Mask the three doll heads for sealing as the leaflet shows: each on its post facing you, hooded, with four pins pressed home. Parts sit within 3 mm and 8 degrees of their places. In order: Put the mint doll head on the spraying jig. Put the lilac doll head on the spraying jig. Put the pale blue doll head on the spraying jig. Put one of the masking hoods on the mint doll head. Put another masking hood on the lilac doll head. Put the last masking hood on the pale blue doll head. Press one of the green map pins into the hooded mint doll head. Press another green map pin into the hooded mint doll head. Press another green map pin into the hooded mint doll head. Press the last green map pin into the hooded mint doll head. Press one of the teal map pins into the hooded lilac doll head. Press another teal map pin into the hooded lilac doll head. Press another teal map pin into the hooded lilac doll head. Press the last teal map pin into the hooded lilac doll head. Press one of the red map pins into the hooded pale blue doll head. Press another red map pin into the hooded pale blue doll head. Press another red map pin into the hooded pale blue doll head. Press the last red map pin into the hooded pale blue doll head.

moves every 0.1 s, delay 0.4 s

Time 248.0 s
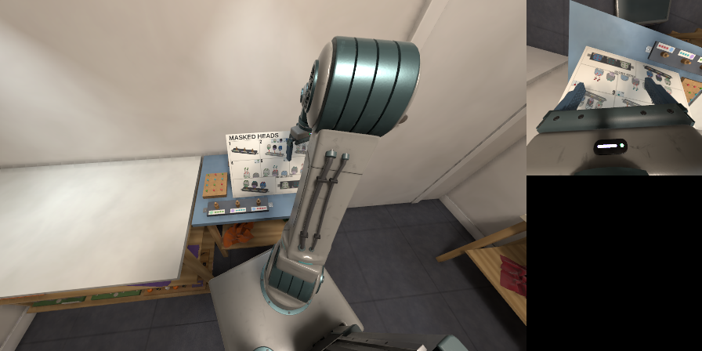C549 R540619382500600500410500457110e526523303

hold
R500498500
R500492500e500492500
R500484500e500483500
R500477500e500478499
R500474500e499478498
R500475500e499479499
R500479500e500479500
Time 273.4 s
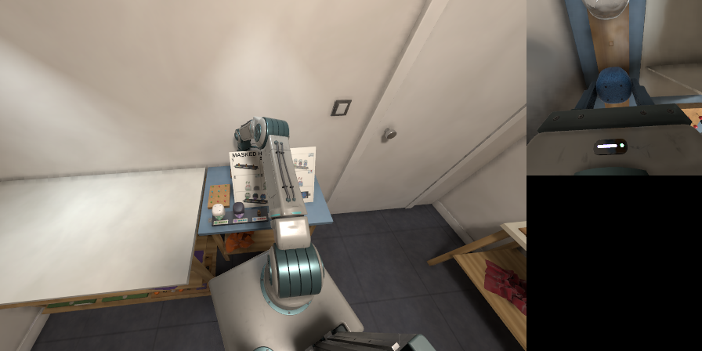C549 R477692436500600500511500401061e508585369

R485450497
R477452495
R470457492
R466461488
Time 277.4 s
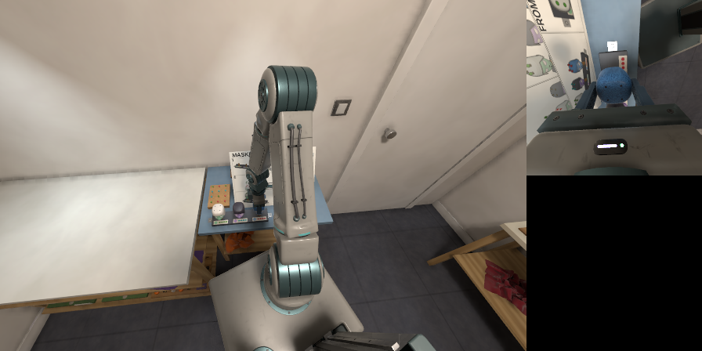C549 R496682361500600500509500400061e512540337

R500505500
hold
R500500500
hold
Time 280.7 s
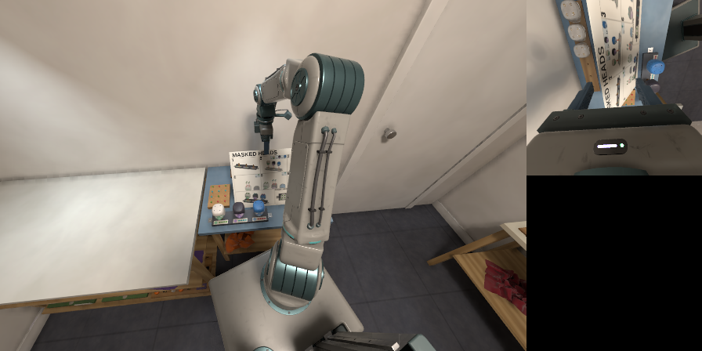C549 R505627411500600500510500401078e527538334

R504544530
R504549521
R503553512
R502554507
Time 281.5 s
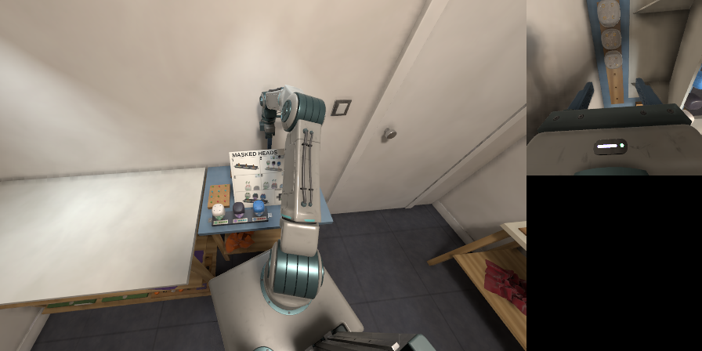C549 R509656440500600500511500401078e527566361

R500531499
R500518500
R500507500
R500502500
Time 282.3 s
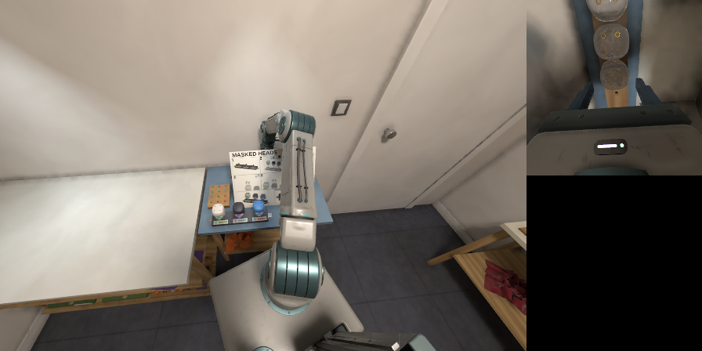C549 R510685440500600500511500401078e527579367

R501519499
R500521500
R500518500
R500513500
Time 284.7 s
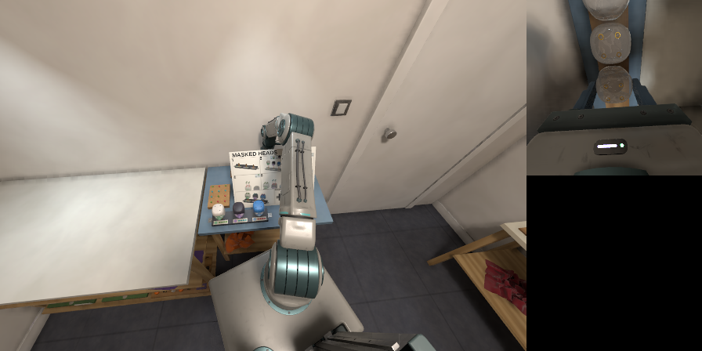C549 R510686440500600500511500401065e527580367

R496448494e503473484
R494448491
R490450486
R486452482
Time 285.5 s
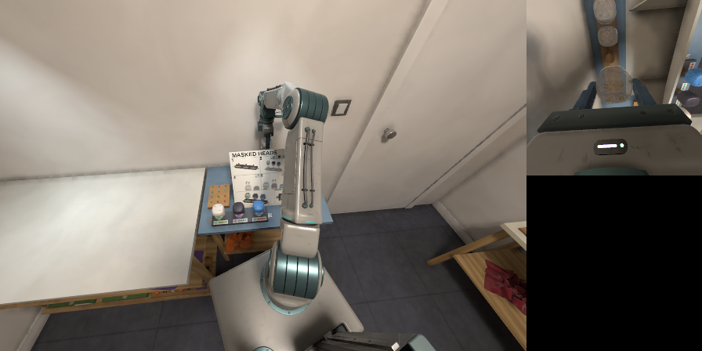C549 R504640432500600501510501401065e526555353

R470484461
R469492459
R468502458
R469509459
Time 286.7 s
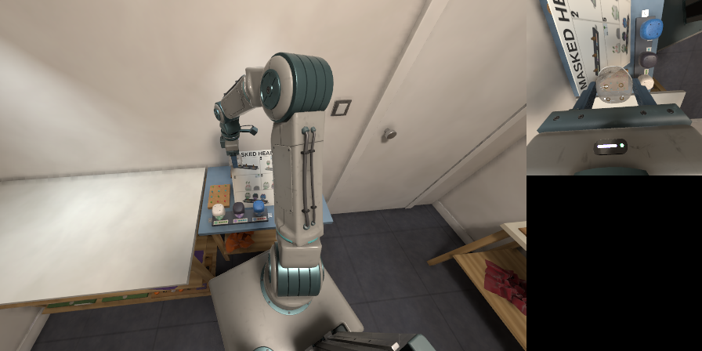C549 R469638387500600501509501400065e512532326

R477531464
R478532465
R482533470
R486532477
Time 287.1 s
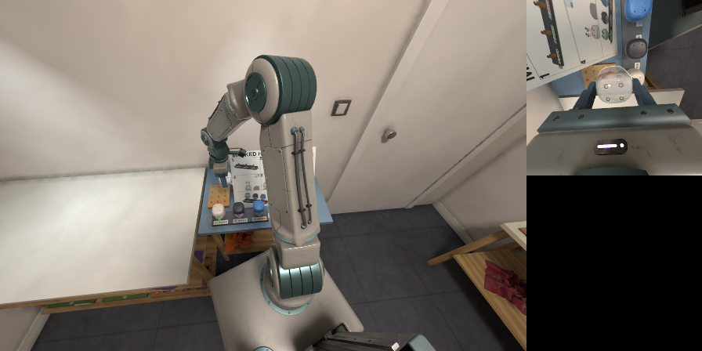C549 R458652371500600500509500400065e505534326

R492526487
R497519495
R499510499
hold
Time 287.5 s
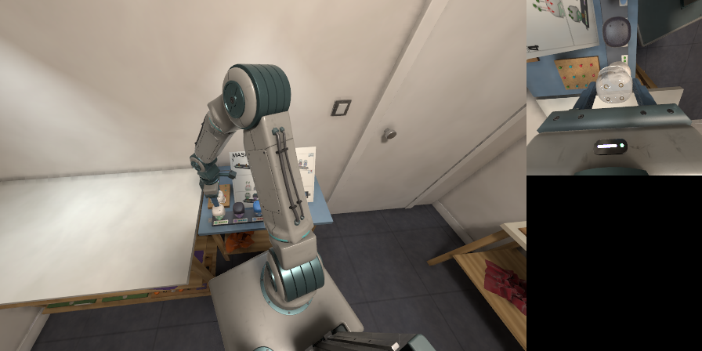C549 R450666358500600500508500400065e495538329

R500499500
hold
hold
hold
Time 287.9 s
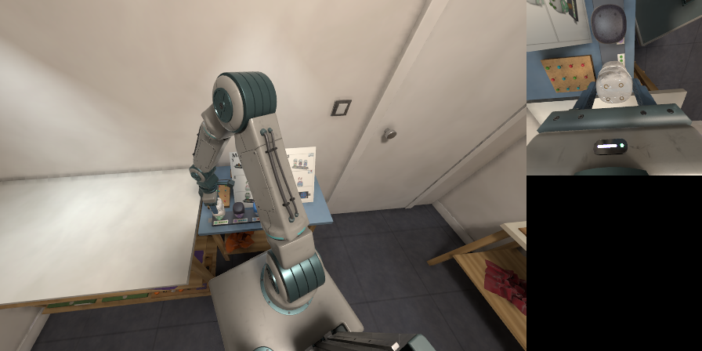C549 R449671357500600500508500400065e492540332

R500507500
R500514501
R499518501
R500518500
R500517500
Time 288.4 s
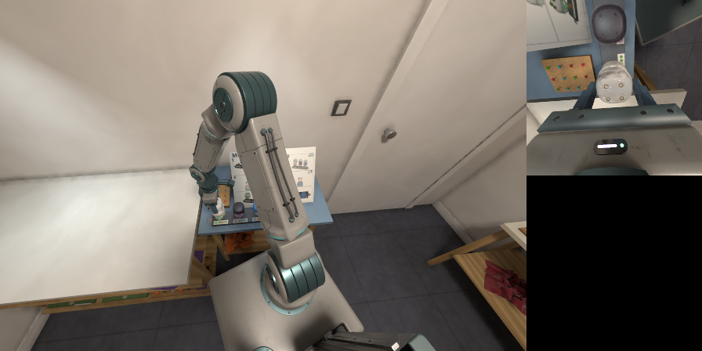C549 R449671357500600500508500400065e492541332

R500515500
R500512500
R500509500
R500505500
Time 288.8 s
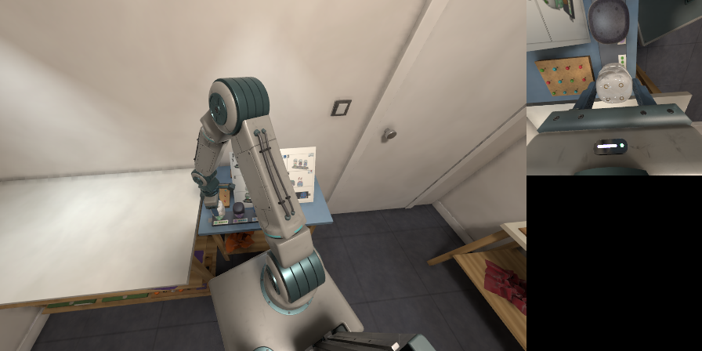C549 R449679357500600500509500400065e487545336

hold
hold
R500500500500500500513
hold
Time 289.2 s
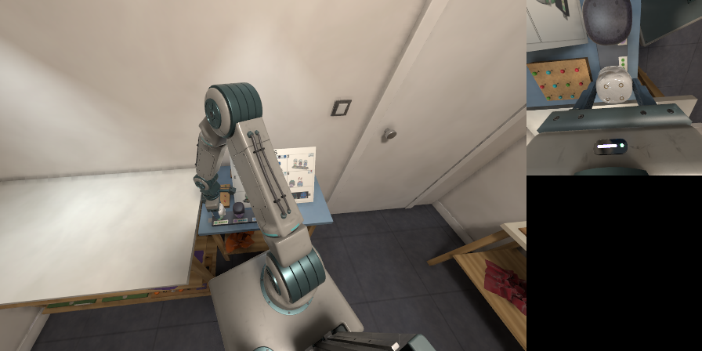C549 R449684357500600500509500400066e485548337

hold
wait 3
R501494500
R501484501
R506472505
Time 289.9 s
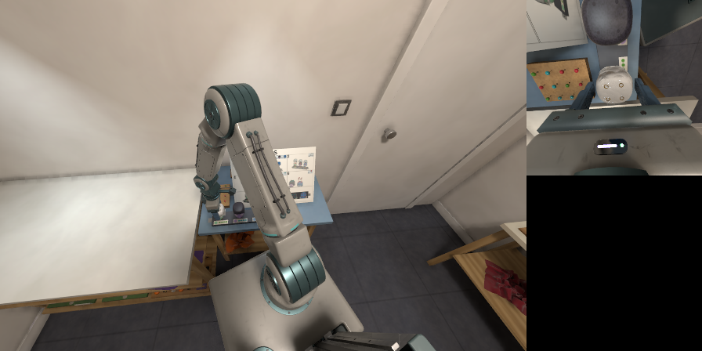C549 R449684357500600500509500400078e485548337

R515461511
R522456518
R525456523
R526459527
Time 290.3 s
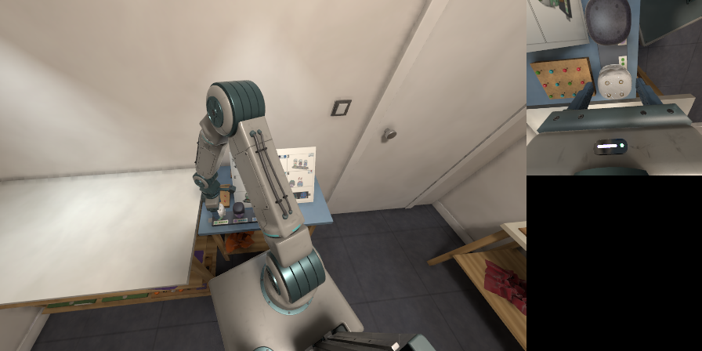C549 R450677358500600500509500400078e490544335

R526461529
R527462532
R526464534
R525466536500499500500
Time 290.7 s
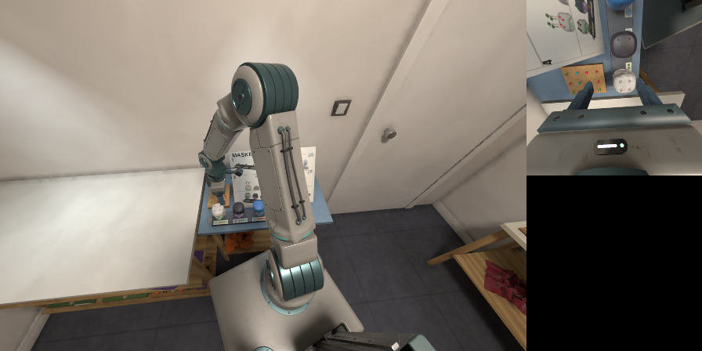C549 R460659367500600500509500400078e504535328

R525468538e518500501
R525469540
R525472542
R524477544
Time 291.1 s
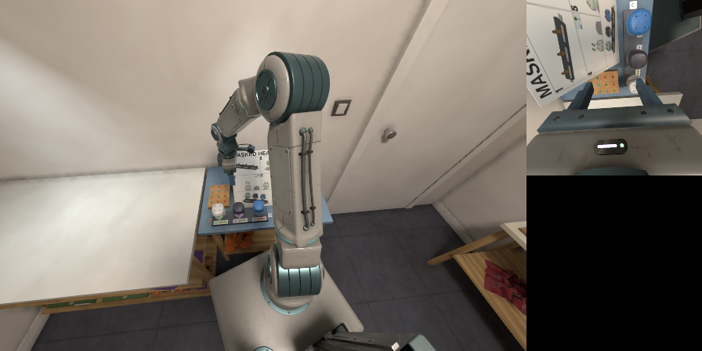C549 R472643381500600500509500400078e513532324

R525481546
R527487548
R528493548
R528502547501499500500
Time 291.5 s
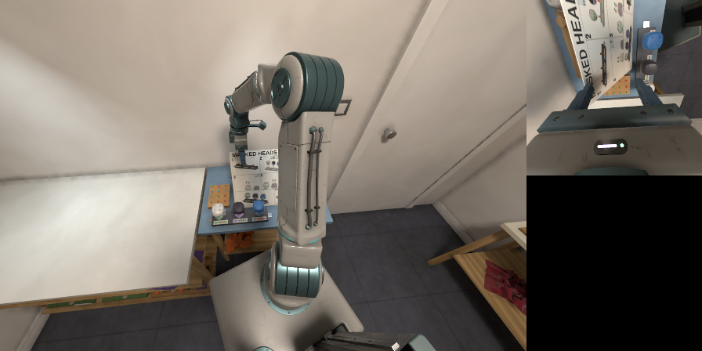C549 R484629402500600500510500400078e519534329

R530512545
R531522540
R531531534
R530537528
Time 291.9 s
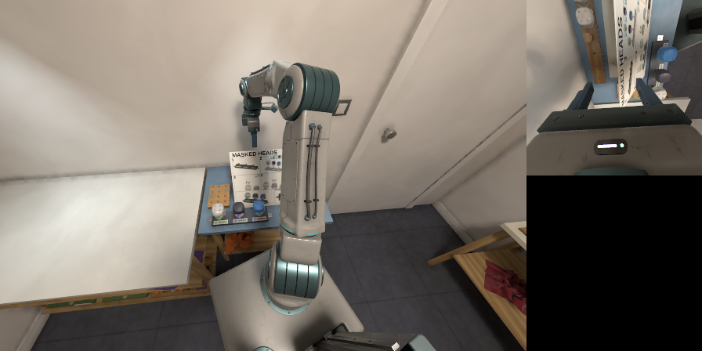C549 R495627420500600500510500401078e523542340

R529541522
R527545517
R525548513
R524550509
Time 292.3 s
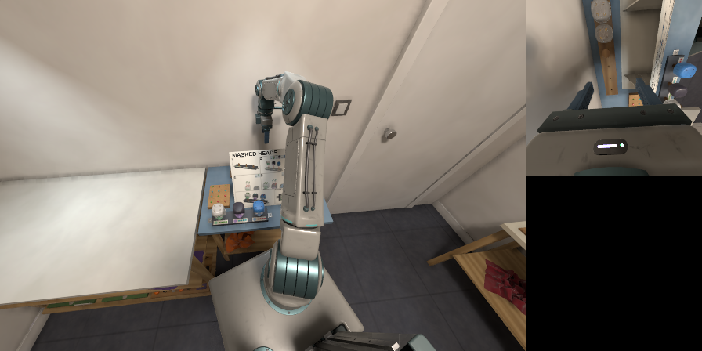C549 R508639435500600500510500401078e528555353

R522551506
R518550504
R513548503
R508540501
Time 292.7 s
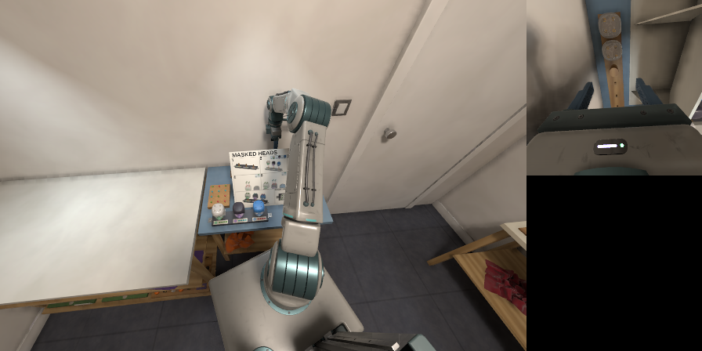C549 R520660440500600500510500401078e533567360

R504530500
R501518500
hold
hold
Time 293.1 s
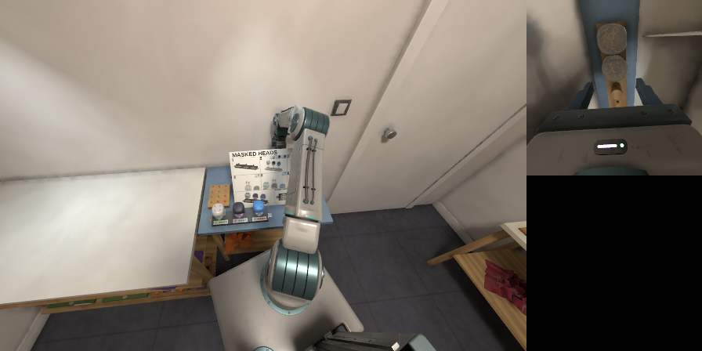C549 R526680442500600500511500401078e535578365

hold
hold
R500507499
R501514499
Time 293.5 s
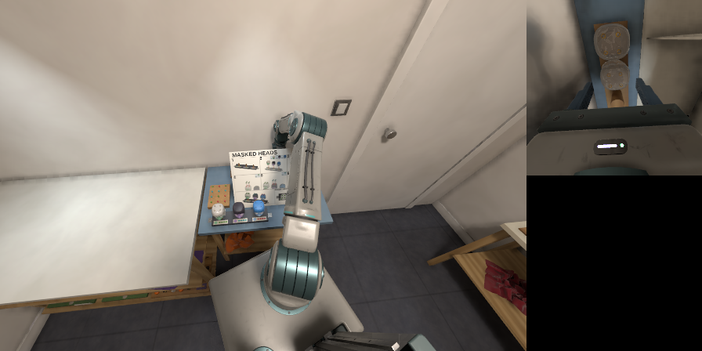C549 R526685442500600501511500401078e536581367

R501519499
R500520500
R500517500
R500513500
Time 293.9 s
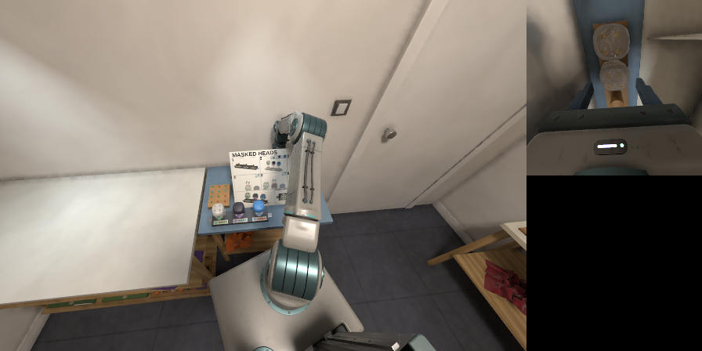C549 R526688442500600500511500401078e536583367

R500506500
hold
R500500500
R500500500500500501486
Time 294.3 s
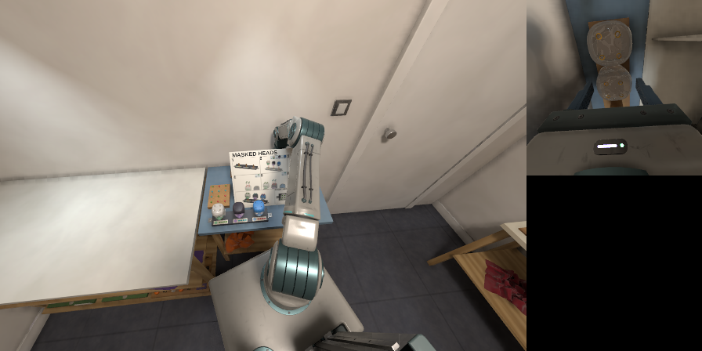C549 R526695441500600500511500401078e535587369

hold
hold
R500500500500499500497
R500499500
R500493500
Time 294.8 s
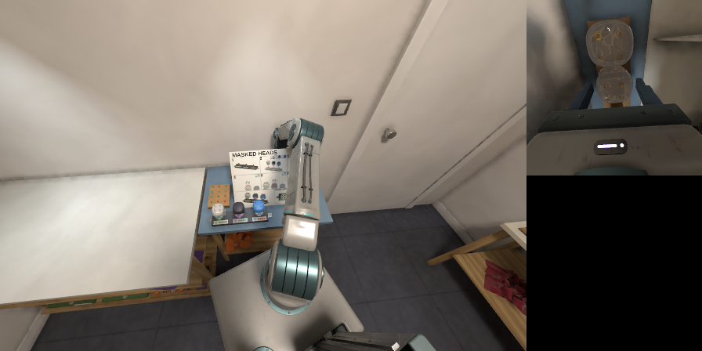C549 R526696441499600501511501401065e536588369

R500484500500500500496
R500470500500500500509e504482493
R500457500e504475490
R500449498e501471488
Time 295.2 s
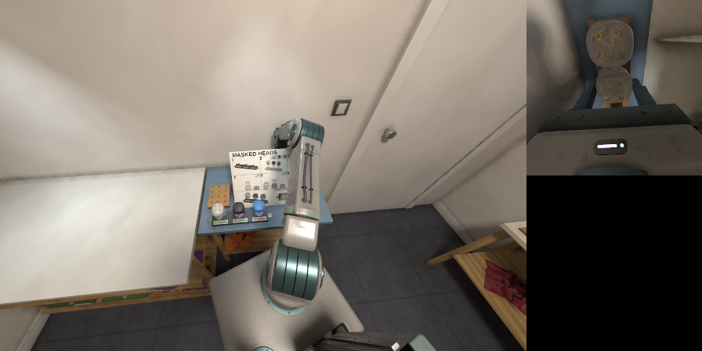C549 R526695441499600500511500401065e536587368

R497446496e499469486
R494446494e497468484
R492446491e496468483
R488448487e495468481
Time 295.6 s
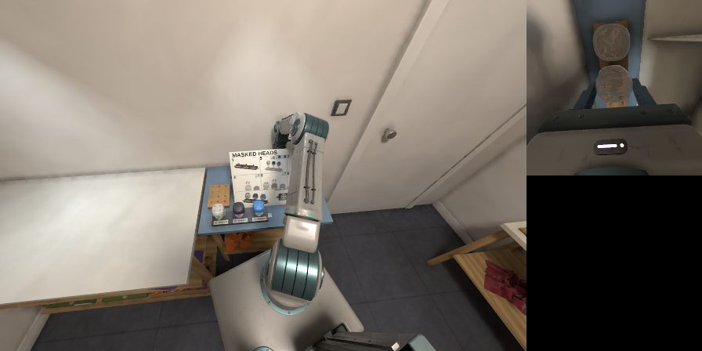C549 R526678441499600501511501401065e537577364

R485449484499501500500e494468480
R482452480e492468478
R480455477e491468476
R477458473e491469473
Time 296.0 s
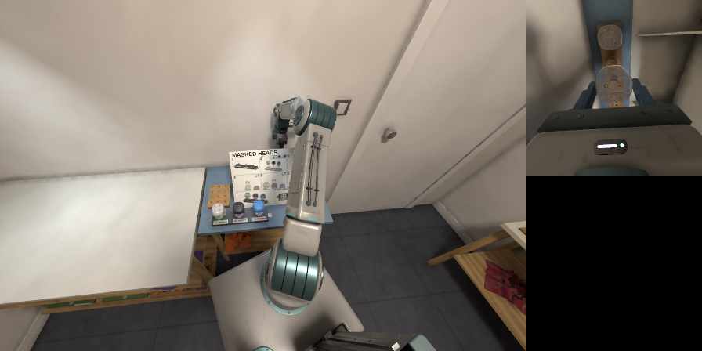C549 R524657438499600501511501401065e535562356

R476462469e491470471
R475470463e490471468
R475479458e490472466
R477494453e491474466
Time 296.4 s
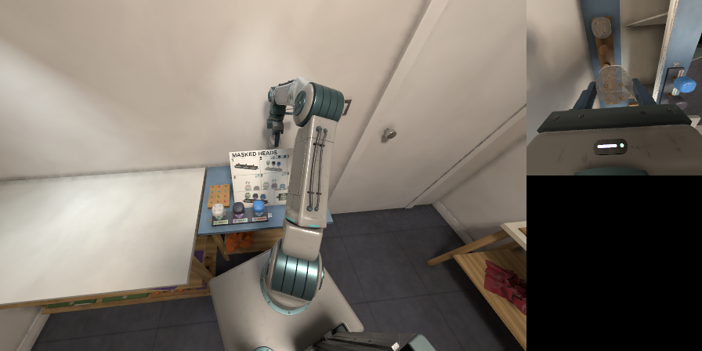C549 R515637429499600500510500401065e532549346

R478507452500501500500e492478468
R479516453
R478520454
R477523455
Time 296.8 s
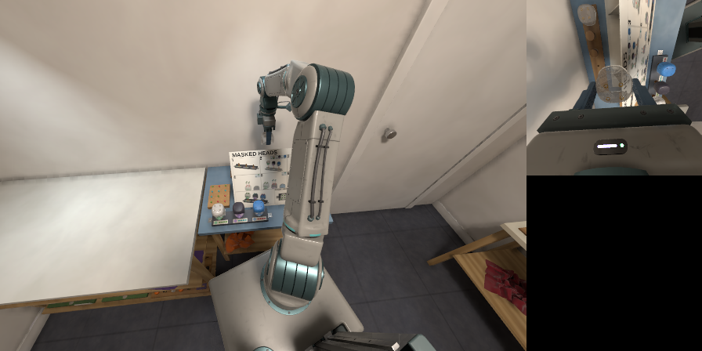C549 R504625413499600501510501401065e527536331

R476524456
R476526458
R476527459
R476530462500501500500
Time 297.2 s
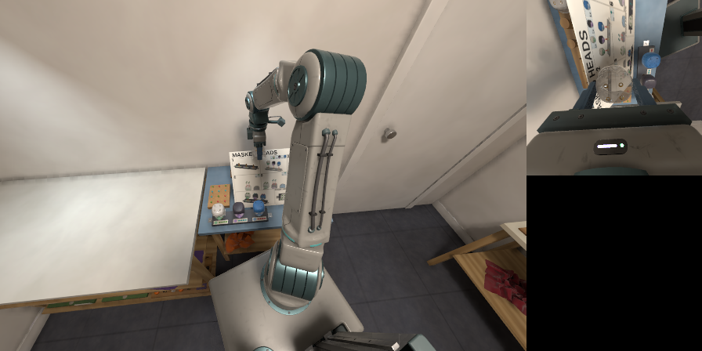C549 R495633393499600501509501400065e523530321

R476533464
R477537467
R480540471
R485539479
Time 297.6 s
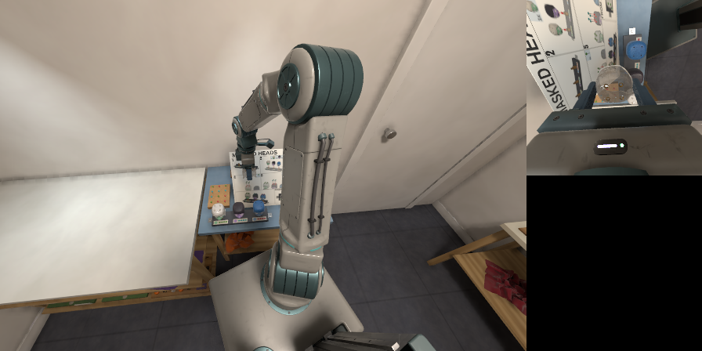C549 R482646373500600501509501400065e518528318

R490535487
R496526494
R499516498
R500506500
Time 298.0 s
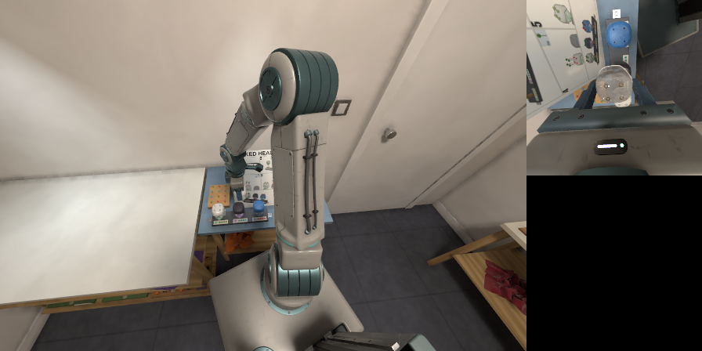C549 R474661361500600501508501400065e510532325

hold
hold
hold
hold
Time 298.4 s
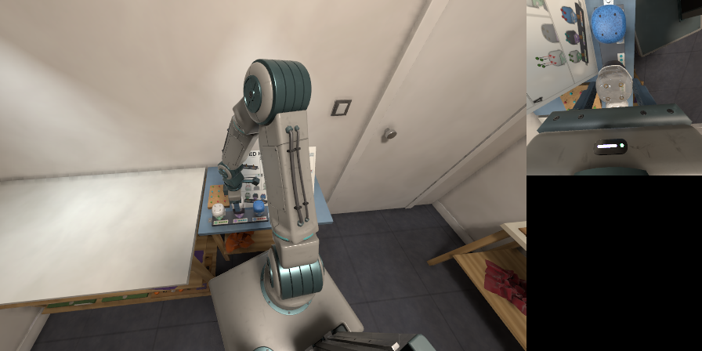C549 R472671359499600500509500400065e506536330

R500507501
R499514501
R499518501
R499518500
R500517499
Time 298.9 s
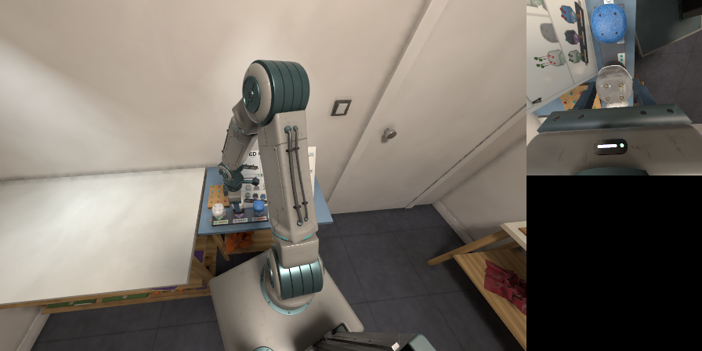C549 R472672359499600501508501400065e505536331

R500516500
R500513500
R500509500
R501504500
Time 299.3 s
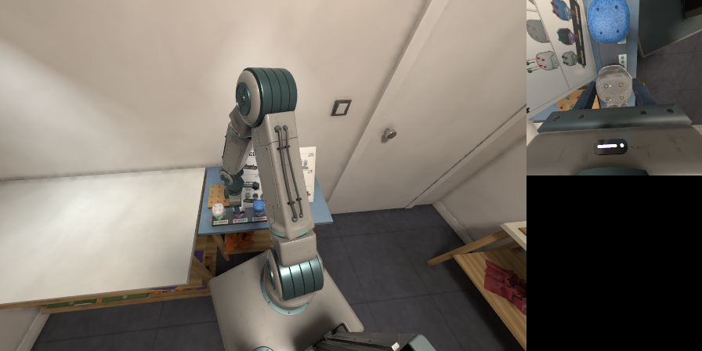C549 R472680359499600501508501400065e501541336

hold
R500501500
hold
R500500500499500500513
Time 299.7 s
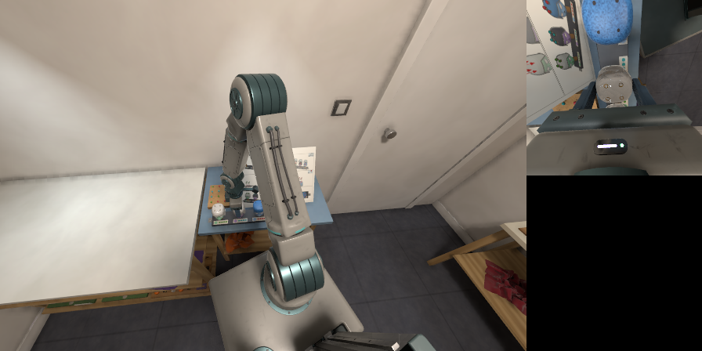C549 R472684359499600501509501400065e498543338

hold
R500500500500500500500
hold
R500498500
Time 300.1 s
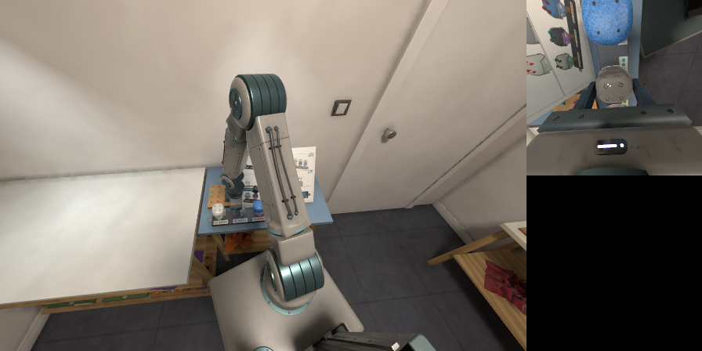C549 R472684359500600500508500400065e498543338

R501489501
R503478502
R509466508
R516458514
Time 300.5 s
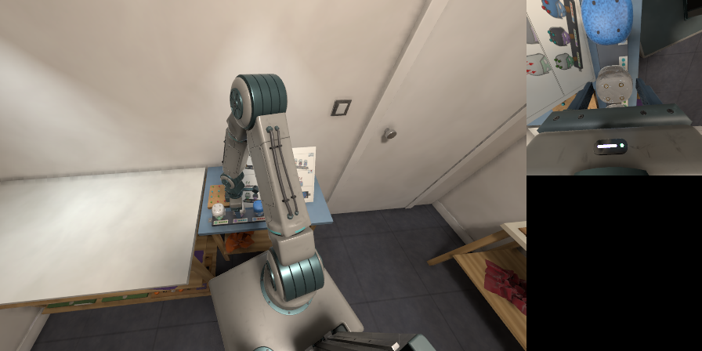C549 R472684359500600500508500400078e498543338

R522456521
R524458525
R524461528
R524462531
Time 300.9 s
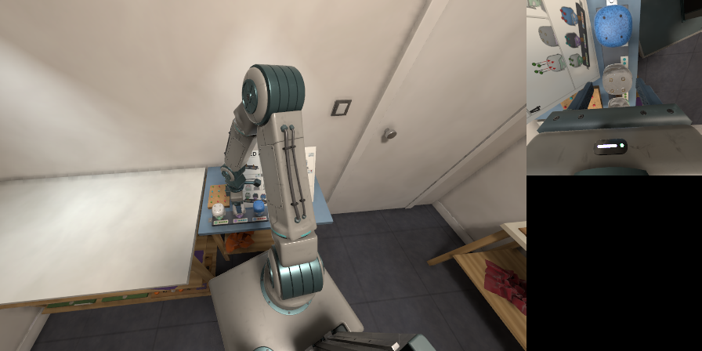C549 R477668363500600500508500400078e509536331

R525463533
R525465534
R524468536500499500500
R523470538
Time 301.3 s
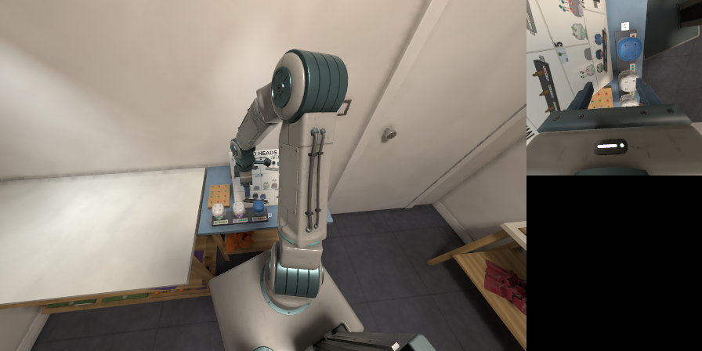C549 R487652374499600500508500400078e520530322

R523472541
R524474542
R524478544
R523482546
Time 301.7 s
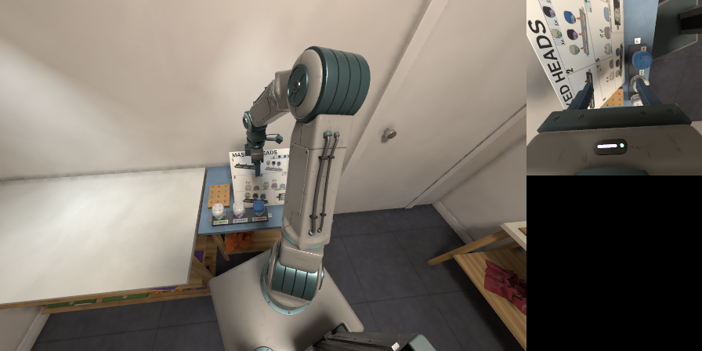C549 R497638389499600500510500400078e525530322

R523489548
R525496548
R526507546e513530535
R526517543501499500500
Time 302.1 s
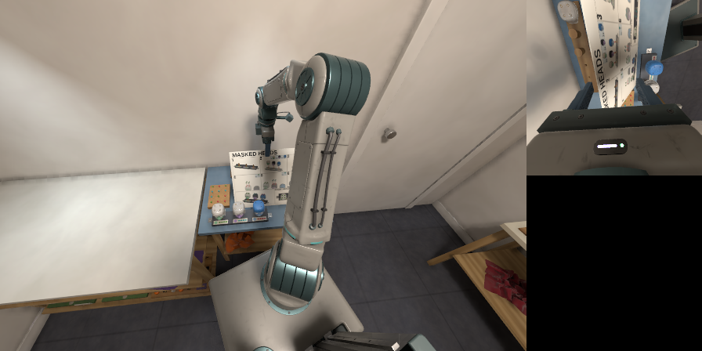C549 R508628408499600500509500400078e530535330

R526527538
R526534532
R525541525
R525545520
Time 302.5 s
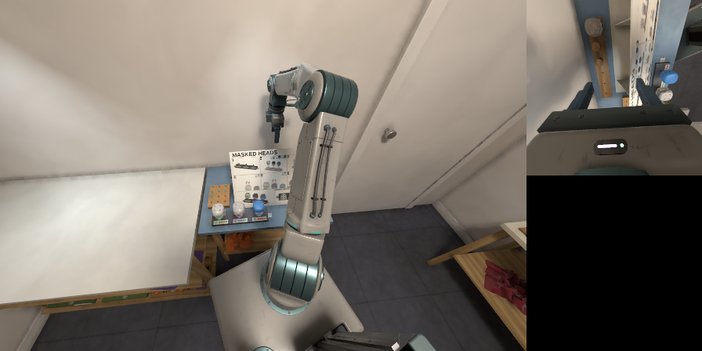C549 R521631430499600500510500401078e535548345

R523547515
R522548511
R521550507
R519550505
